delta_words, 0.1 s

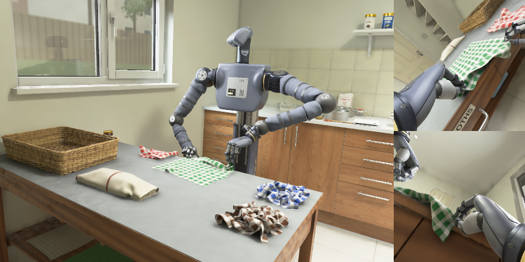R -22 465 1503, -25 10 -96, -2 -99 -10, 0, tips 16 43 120, 23 58 124, 6 58 123, -10 40 63, -21 39 57. L 173 421 1356, -28 95 -13, 86 31 41, 0, tips 14 -45 124, 24 -48 125, 6 -51 125, -10 -43 56, -22 -42 51. Base. Camera 463, 1 21 98, 100 -4 0

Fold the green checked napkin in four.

R up 1 away 1 tipaway 0t500501500i500499500m500498500r500500497l501501498 Lt507463478i493518491m497519488r500500500l500500500 B500500500
